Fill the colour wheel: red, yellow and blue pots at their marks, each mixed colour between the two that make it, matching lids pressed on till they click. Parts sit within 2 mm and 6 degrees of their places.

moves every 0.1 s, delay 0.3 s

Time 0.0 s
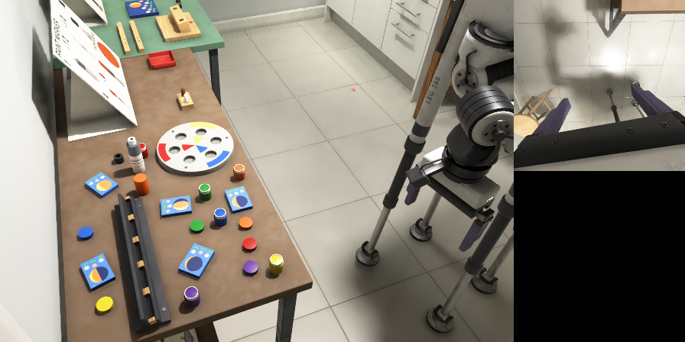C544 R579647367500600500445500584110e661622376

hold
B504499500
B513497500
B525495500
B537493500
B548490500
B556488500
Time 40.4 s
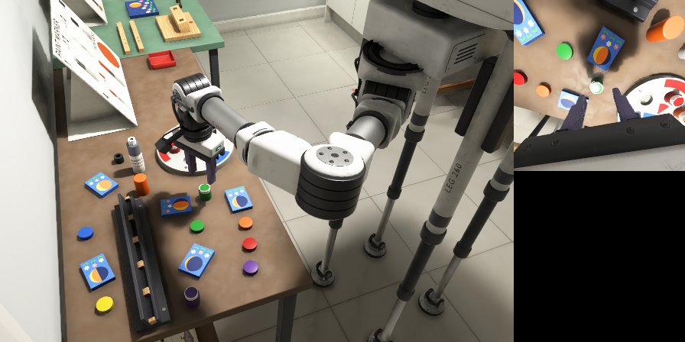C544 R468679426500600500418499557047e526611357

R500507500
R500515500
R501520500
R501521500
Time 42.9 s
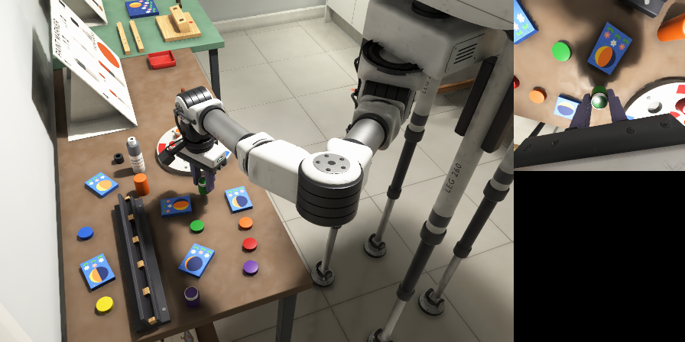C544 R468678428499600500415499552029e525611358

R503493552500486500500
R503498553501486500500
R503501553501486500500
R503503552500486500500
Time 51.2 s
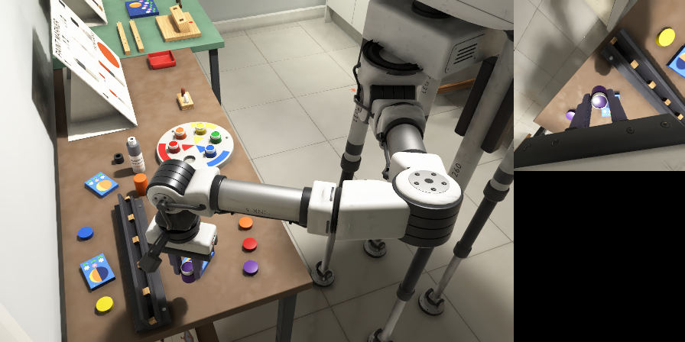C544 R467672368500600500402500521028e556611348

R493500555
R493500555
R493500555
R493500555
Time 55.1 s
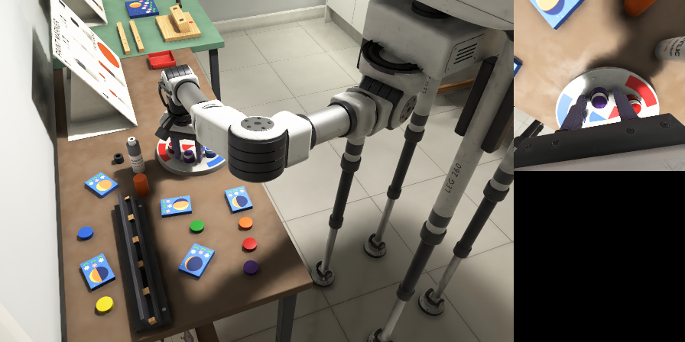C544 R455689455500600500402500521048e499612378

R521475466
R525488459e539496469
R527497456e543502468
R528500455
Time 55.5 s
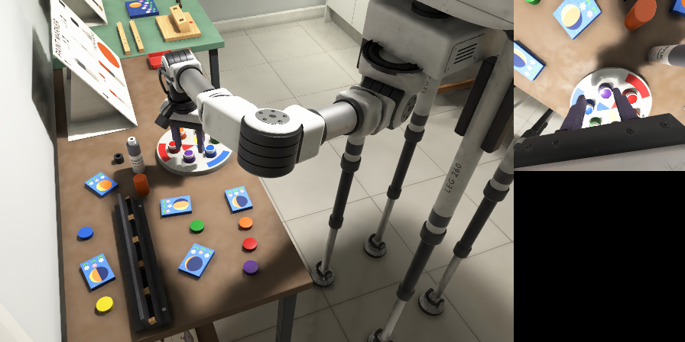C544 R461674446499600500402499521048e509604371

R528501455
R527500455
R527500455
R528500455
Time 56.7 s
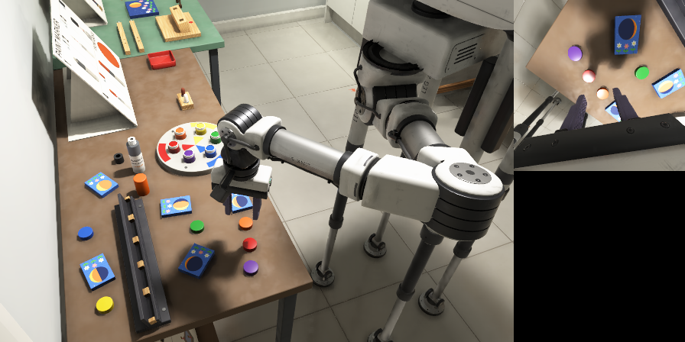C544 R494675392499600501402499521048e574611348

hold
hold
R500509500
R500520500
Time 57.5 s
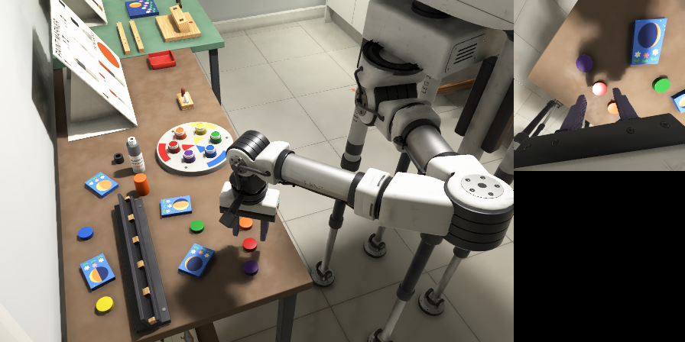C544 R496687389500600500402500521048e575616347

R500507500
hold
R500500500
R500500500500500500472
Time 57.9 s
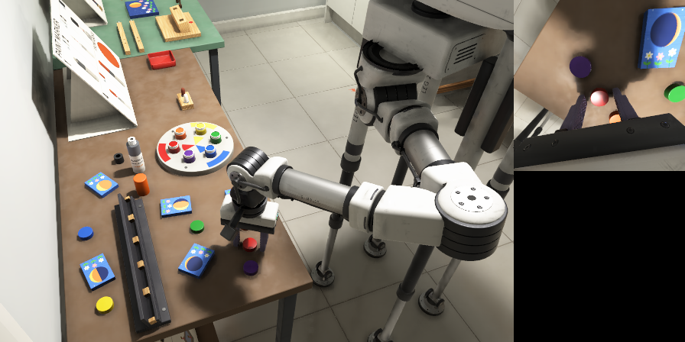C544 R496694389500600500402500521048e574619347

hold
R500500500
hold
hold
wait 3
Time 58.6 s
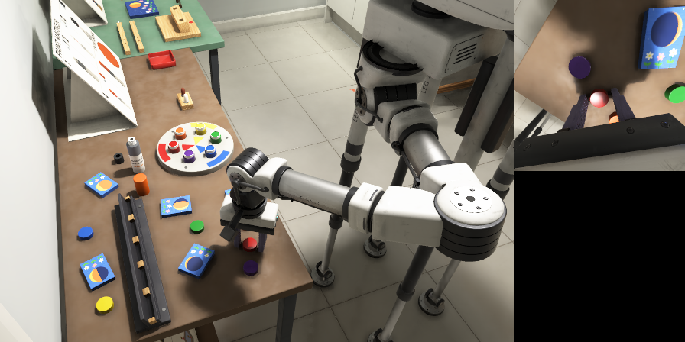C544 R496694389500600500402500521031e574619347

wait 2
R500486500
R499472502
R494462509
R488460518
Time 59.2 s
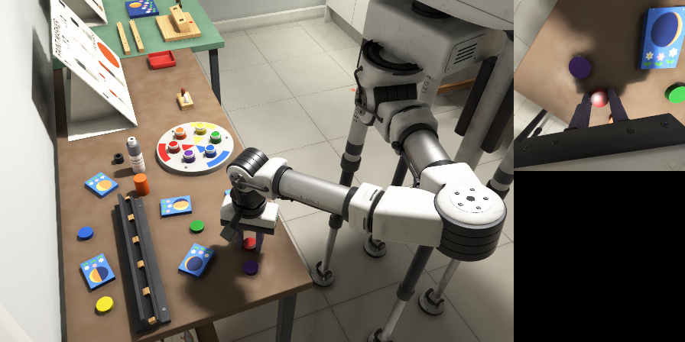C544 R496690389499600500402499521030e574618347

R479470530
R472484540
R469495544
R469499545
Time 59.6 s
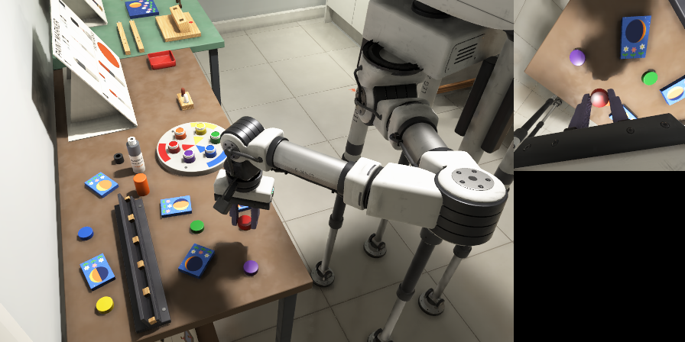C544 R491676396500600500402500521030e566610348

R468500545
R468500546
R469500545
R469500545
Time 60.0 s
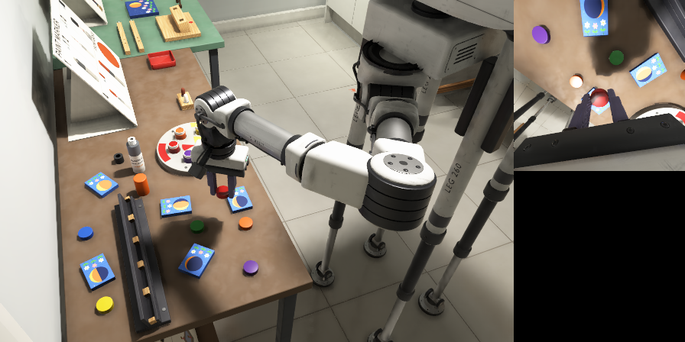C544 R477675416500600500402500521030e540607353

R469499545
R469499545
R469500545
R469501545
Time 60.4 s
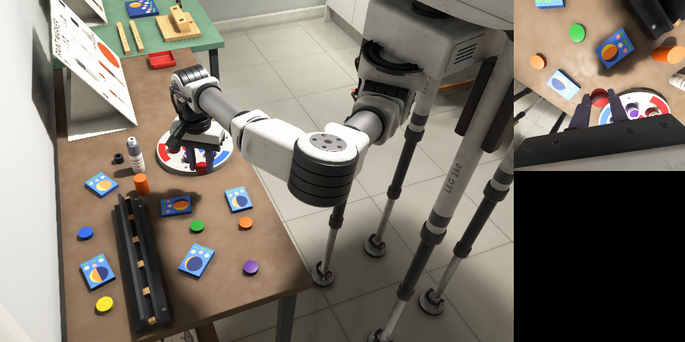C544 R462675438500600500402500521030e517606364

R469503544
R470506542
R478512531
R487516518
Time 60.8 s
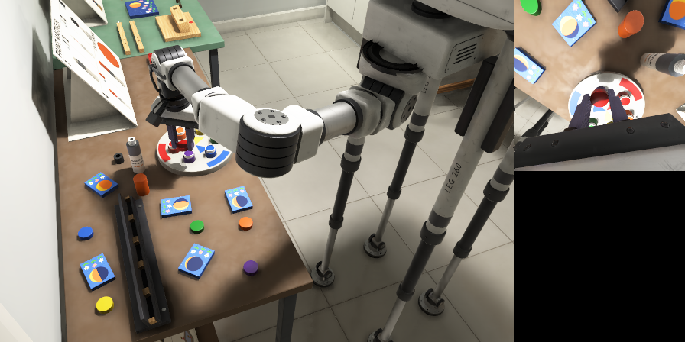C544 R449676457501600500402501521030e499608380

R494512507
hold
hold
hold
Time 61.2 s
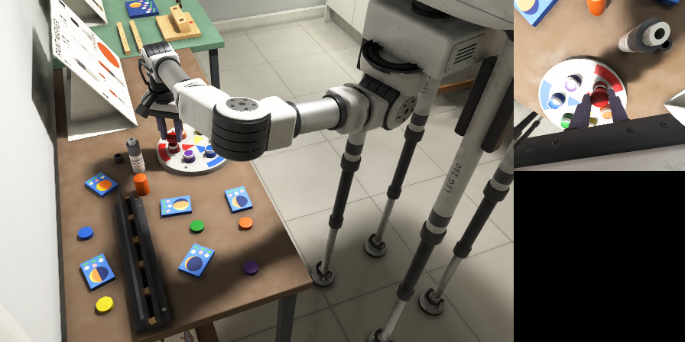C544 R444681464500600500402500521030e492611389

hold
R501504499
R501508499
R500510500
R500509500
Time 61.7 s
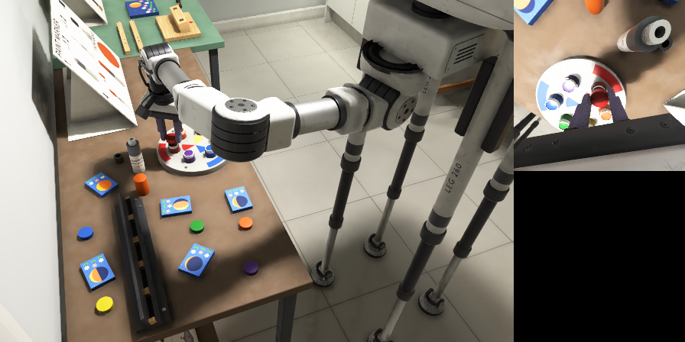C544 R444682464500600500402500521030e492611389

R500508500
R500508500
R500507500
R500507500
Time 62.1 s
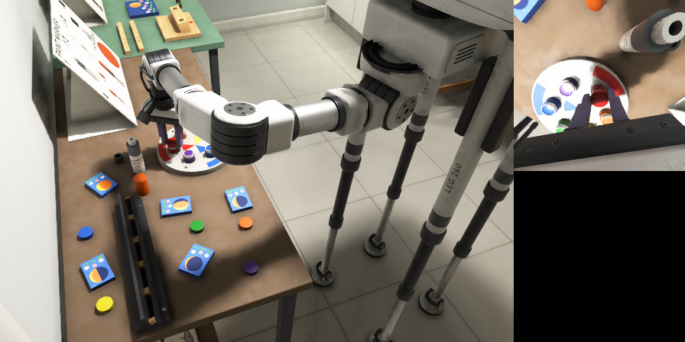C544 R444686464500600500402500521030e491613389

R500508500
hold
hold
hold
R500504499
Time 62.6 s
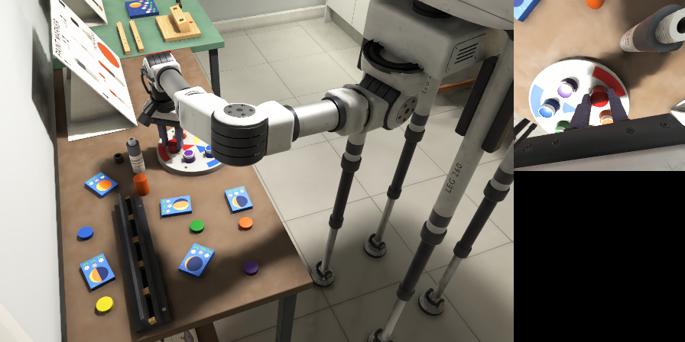C544 R444686464500600500402500521030e491614389

R500501499500500500517
R500500500
hold
hold
hold
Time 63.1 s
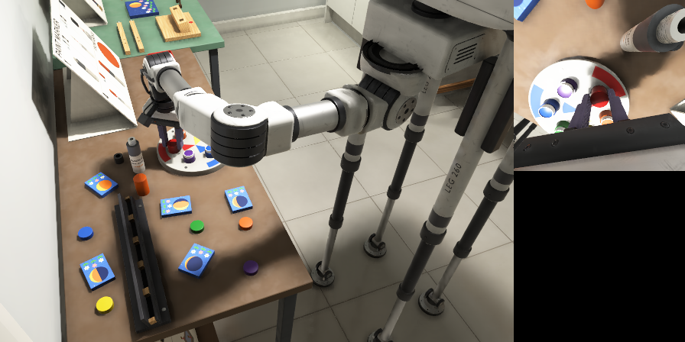C544 R444686464500600500402500521030e491614389

hold
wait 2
R500486497
R499472492500501500500
R496468477500502500500
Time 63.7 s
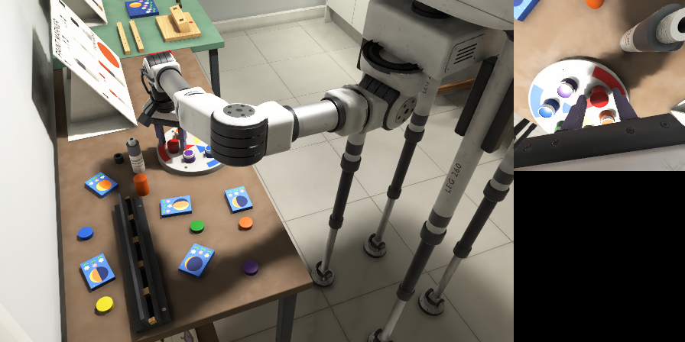C544 R444686464500600500402500521047e491614389

R493473462500503500500
R491484450500503500500
R491494446500504500500
R491499444500504499500
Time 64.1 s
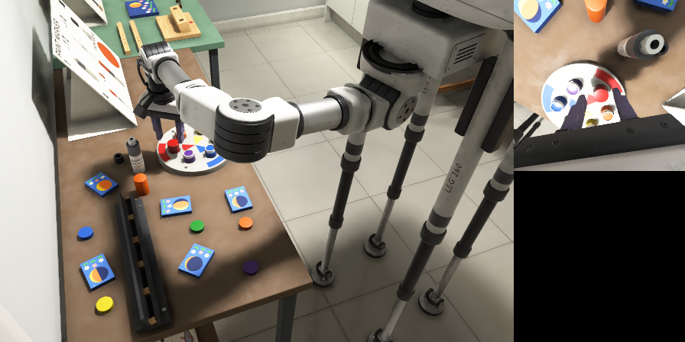C544 R443675457499600500403499523047e497608383

R491500444500504499500
R491501444499504500500
R490501443499503500500
R490500444500503500500
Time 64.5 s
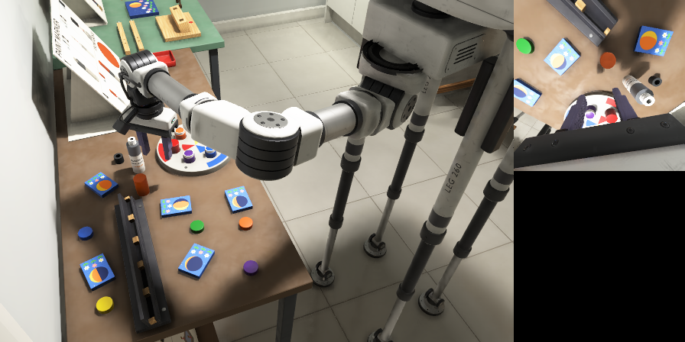C544 R439672434500600501404500529047e506609372

R491500444500504500500
R491500444499504500500
R490500444499504500500
R490500444500504501500
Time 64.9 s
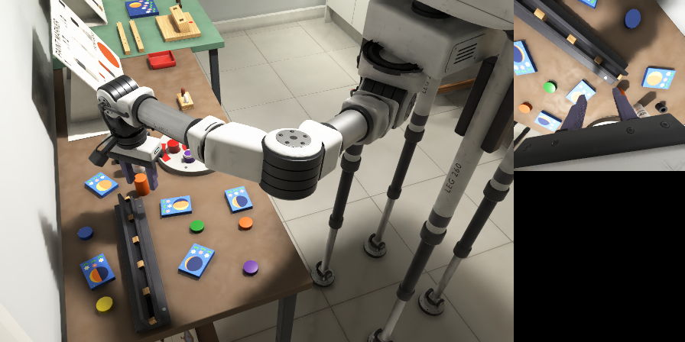C544 R435673409500600501406500534047e514611365

R491500443500503501500
R490500444499503500500
R490500444499504500500
R490503445499504500500
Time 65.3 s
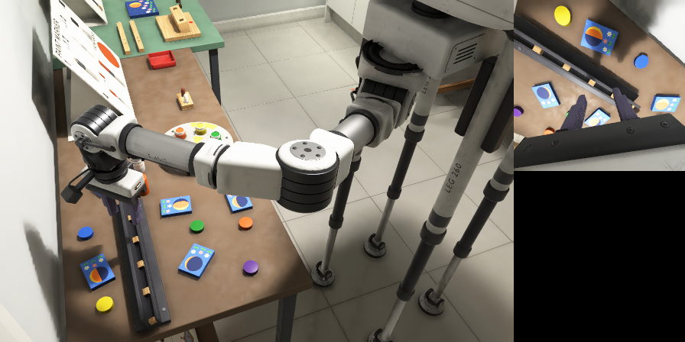C544 R430673382500600501408499540047e518613362

R491507448499503500500
R493514463499502500500
R496518478
R498513491500501501500
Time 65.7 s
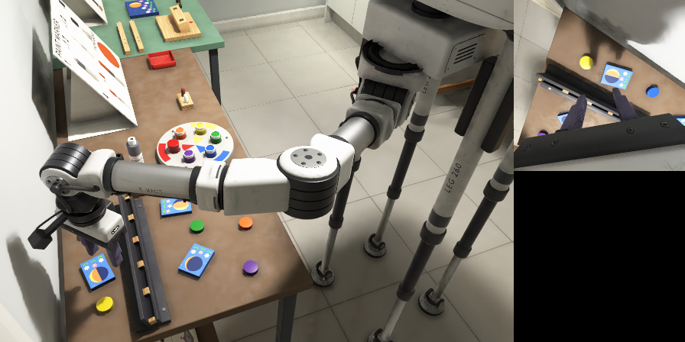C544 R426674358500600501411500545047e516616363

R499505498
hold
hold
hold
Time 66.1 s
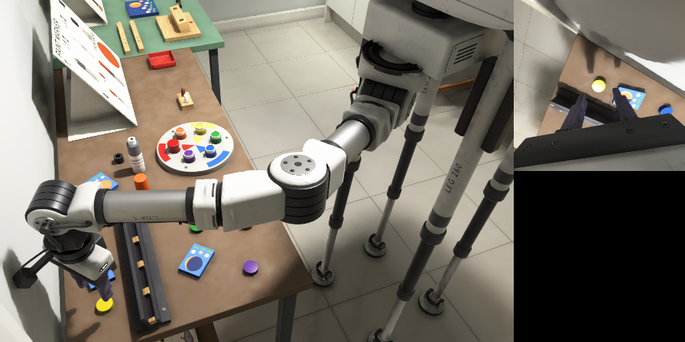C544 R425680352500600501411499546047e515619363

hold
R500510500
R501520500
R502528500
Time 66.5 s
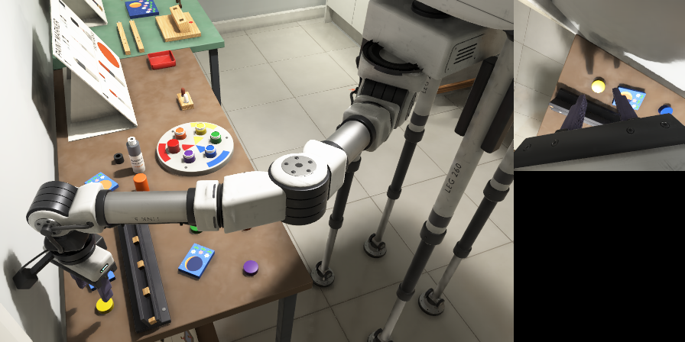C544 R425680352499600500411499546047e515619363

R502530500
R501524500
R500516500
R500507500
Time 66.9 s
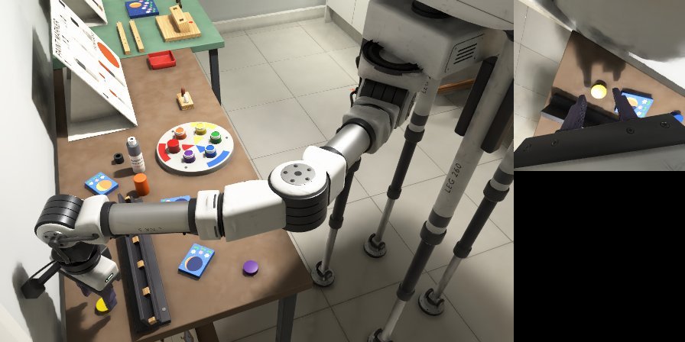C544 R426690352500600501411499546047e515624362

hold
hold
R500500500500500500473
hold
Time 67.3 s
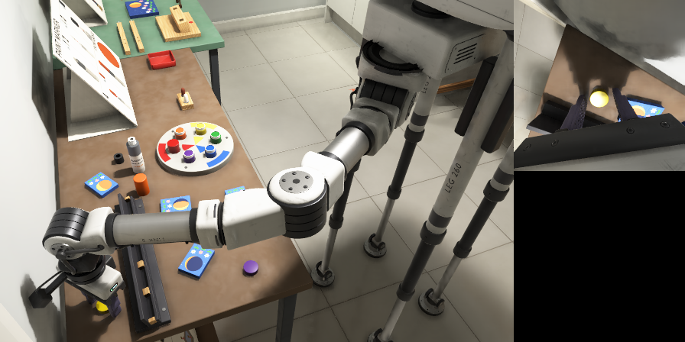C544 R426694352500600501411499546047e515627362

hold
hold
hold
hold
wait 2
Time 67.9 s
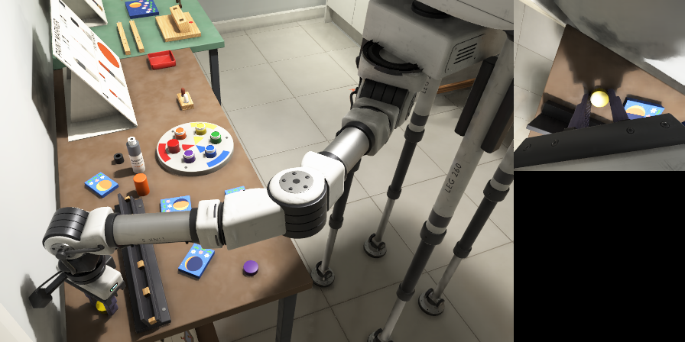C544 R426694352500600501411499546031e515627362

R500487500
R500472502
R501460508
R501457518
R501468532
R502483546
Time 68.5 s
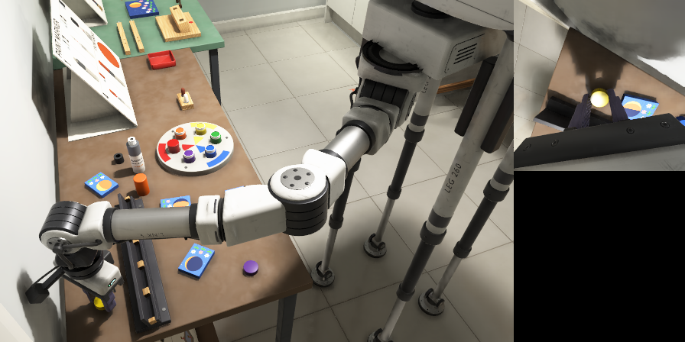C544 R426686353499600500411499546031e516621362

R505495553
R508499554
R510500554
R511500553
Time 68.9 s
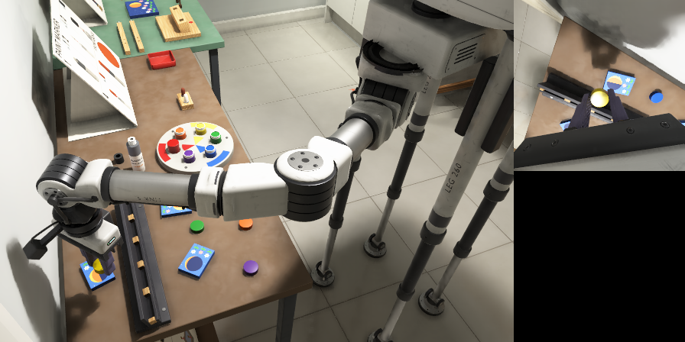C544 R427675369499600500411499546031e517615362

R512501553
R513501553
R513500553
R514500553
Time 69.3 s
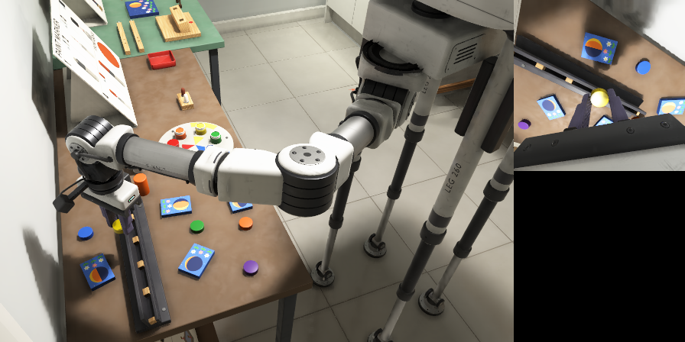C544 R431675392499600500411499546031e516613363

R514500553
R514500552
R514500553
R514500553
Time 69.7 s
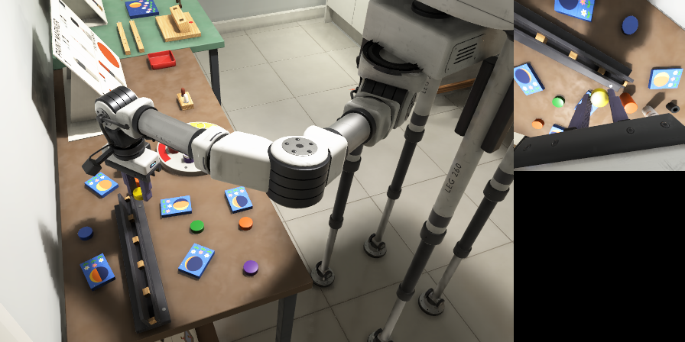C544 R438675417499600500411499546031e512611367

R514500552
R514500552
R514500552
R515500552
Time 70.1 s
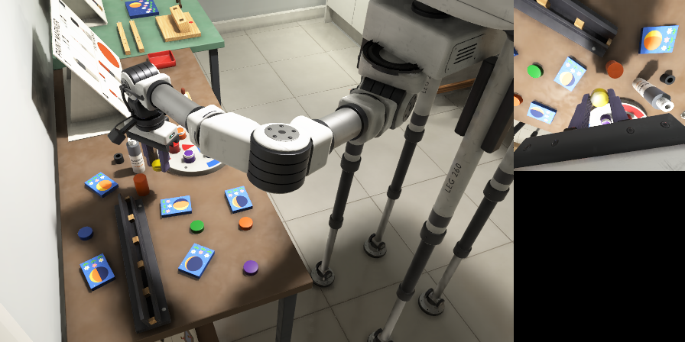C544 R443675437499600500411499546031e504610374

R517500552
R519501551e479502529
R521502549
R521505545
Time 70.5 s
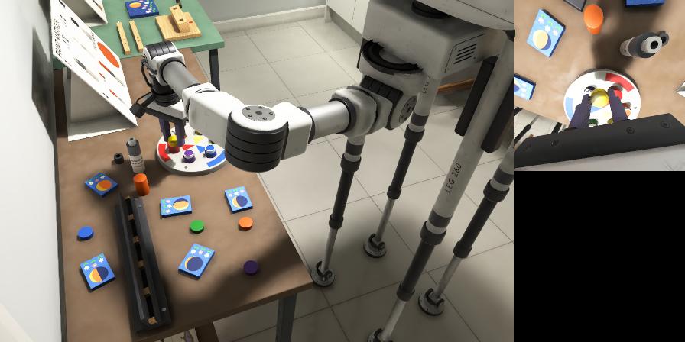C544 R449675460499600500411499546031e495608385

R517511533
R511516520
R505511509
hold
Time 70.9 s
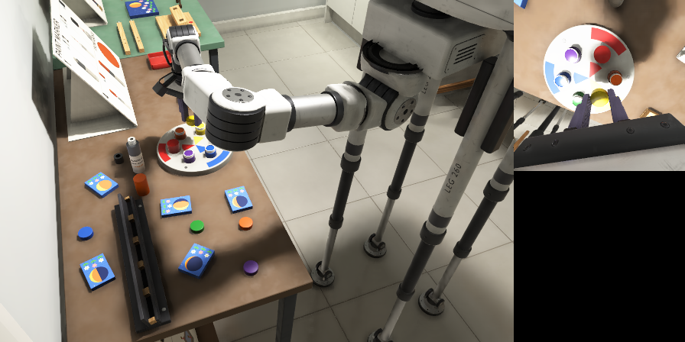C544 R459677481499600500411499546031e488609397

R500500500
hold
R500501500
R500505499
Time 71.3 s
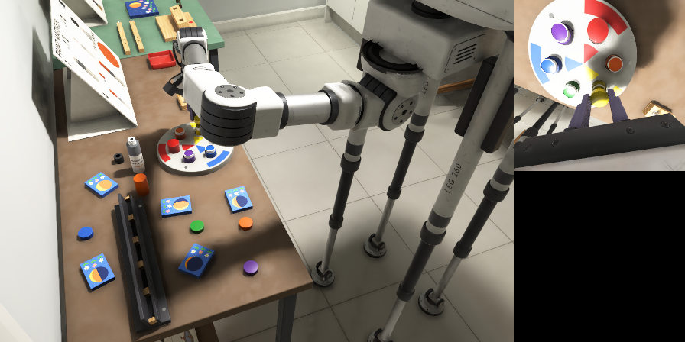C544 R460680484499600500411499546031e487611398

R500508499
R499509500
R500509500
R500508500
R500508500
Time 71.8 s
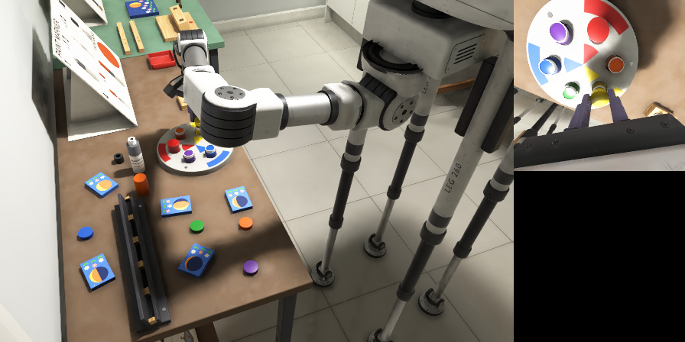C544 R460682483499600500411499546031e486612398

R500508500
R500507500
hold
hold
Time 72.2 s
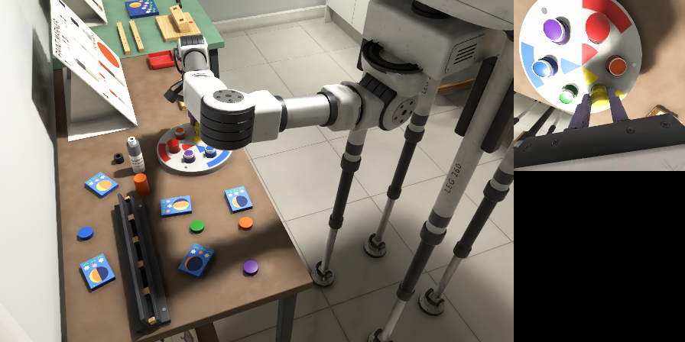C544 R460686484499600500411499546031e486613398

R500503500
R500501500500500499517
hold
hold
hold
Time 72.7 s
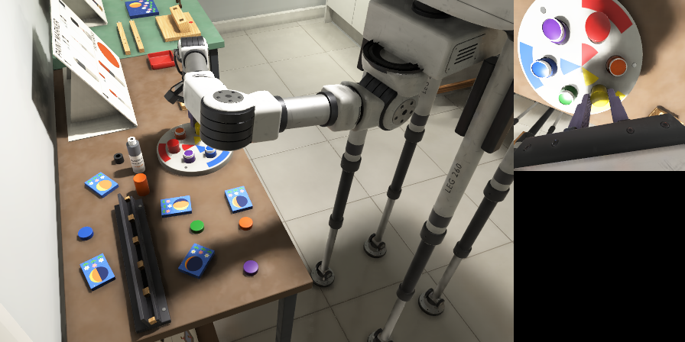C544 R460686484500600500411500546031e486614399

R500499500
R500499500
hold
hold
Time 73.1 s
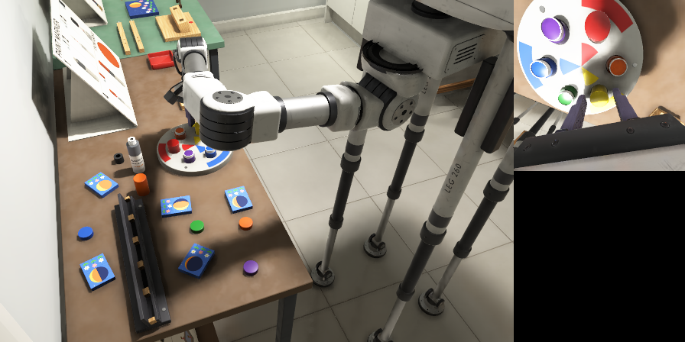C544 R460686484500600500411500546048e486614399

R500487498
R499474495
R495469482
R490473468500501500500
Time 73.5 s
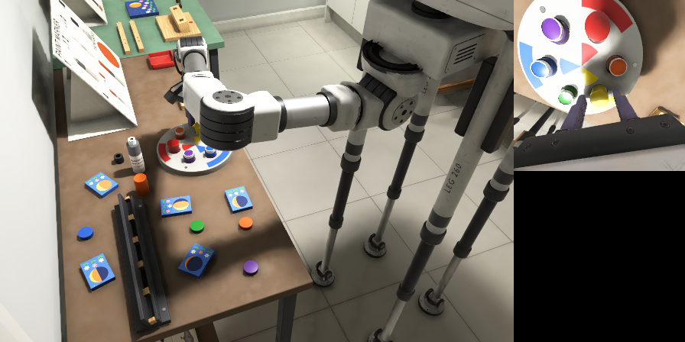C544 R460682483500600500411500546048e486613398

R484483457500502500500
R479494453500502500500
R475500452500502500500
R474501453500502500500
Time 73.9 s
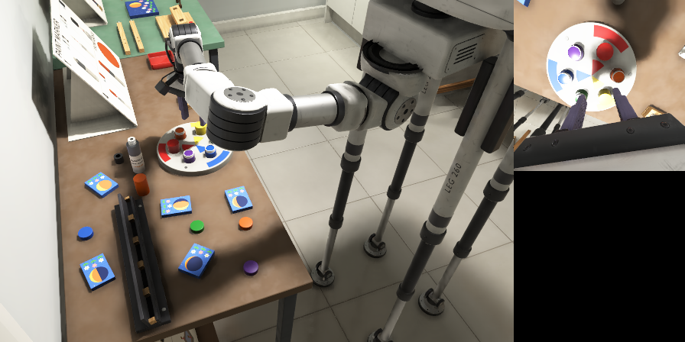C544 R455673468500600500412500548048e492608389

R472500453500502500500
R471500454499502500500
R471500454499502500500
R471500454
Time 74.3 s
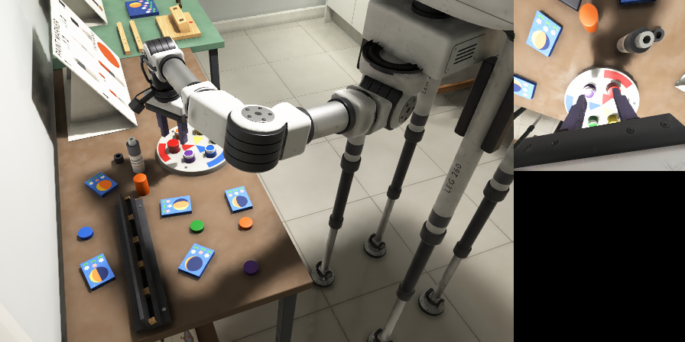C544 R443673448500600501414499551048e499610379

R470500454500502500500
R470500455
R470500455499502501500
R469500455499502501500
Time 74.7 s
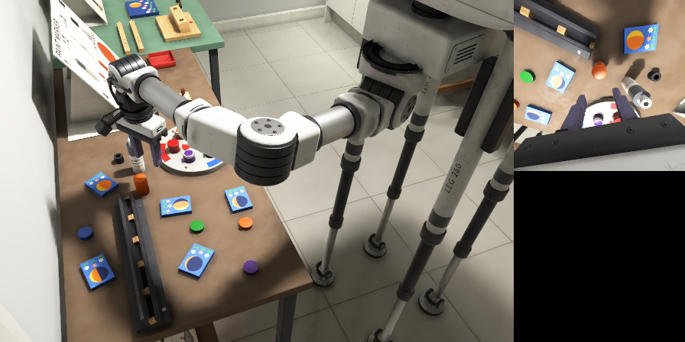C544 R430673428501600501415500553048e502612375

R468499456500502501500
R467500458500502500500
R465503461499502500500
R464507466
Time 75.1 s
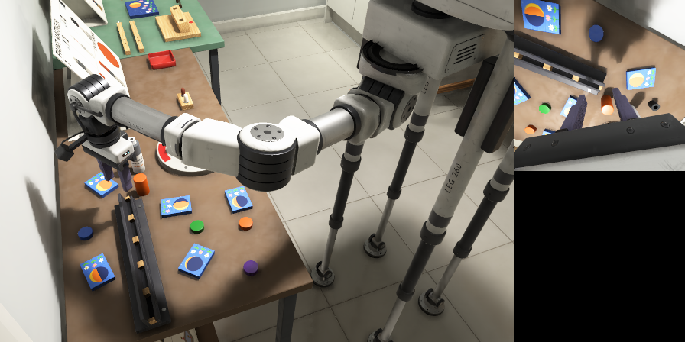C544 R417673409500600501417500556048e501614375

R473514477499501501500
R485519489
R494514496
hold
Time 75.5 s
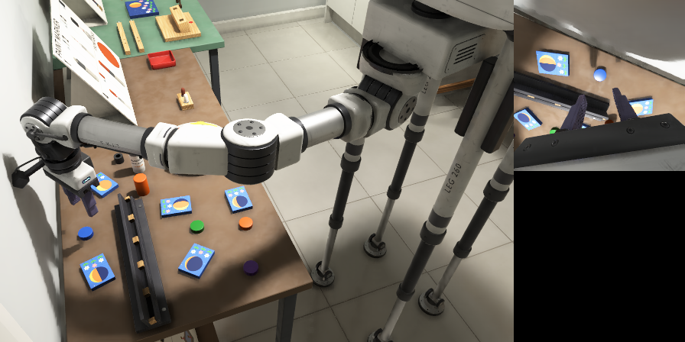C544 R405676397501600500418500557048e494618384

hold
hold
R500510501
R500520502
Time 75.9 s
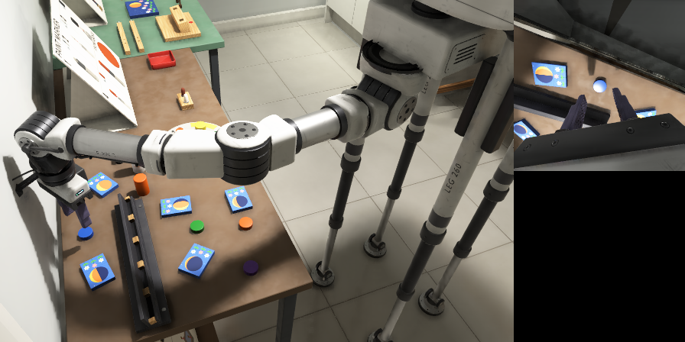C544 R404680395500600500418500557048e493620385

R500527502
R500527501
R501522500
R500515500
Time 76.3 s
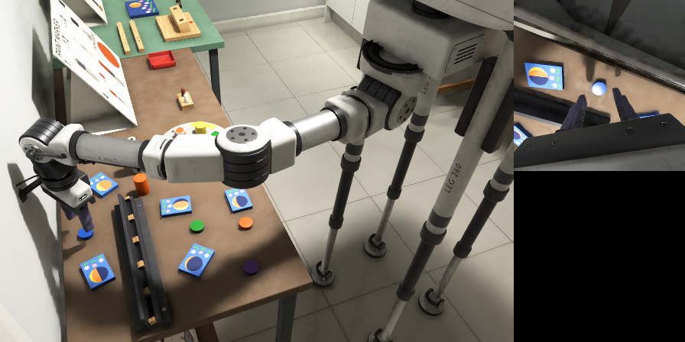C544 R404688396500600500418500557048e493624384

R500507500
hold
hold
R500500500500500500472
